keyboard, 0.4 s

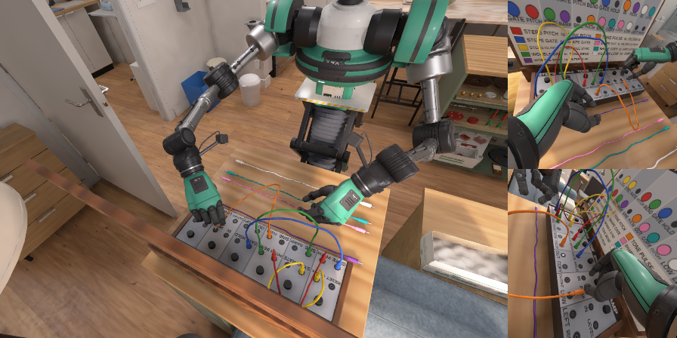R -134 528 318, 10 98 -14, 43 -17 -88, 9, tips 15 30 124, 15 64 125, 6 44 74, -10 40 66, -21 39 60. L 87 497 326, -57 69 44, 51 -12 85, 7, tips 15 -31 124, 16 -63 125, 7 -43 74, -10 -40 66, -22 -39 59. Base. Camera 635, -6 73 68, 100 8 0

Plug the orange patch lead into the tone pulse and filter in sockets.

R> w8 k5 q11 j10 x1 L> d13 r4 s6 i5 q6 x1
